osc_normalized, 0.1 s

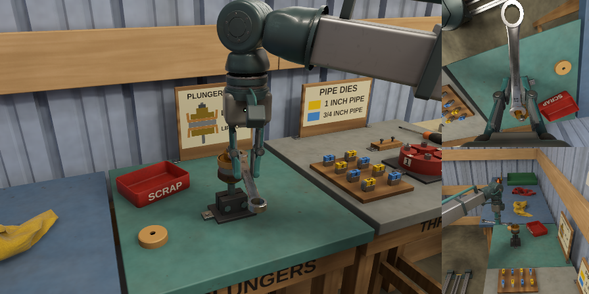R 523 -514 152, 0 0 -100, 96 -27 0, 17. Camera 743 -51 401, -33 -87 -38, -93 36 -2

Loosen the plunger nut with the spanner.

[-0.002, -0.033, 0.000, 0.000, 0.000, 0.000, 1.00]
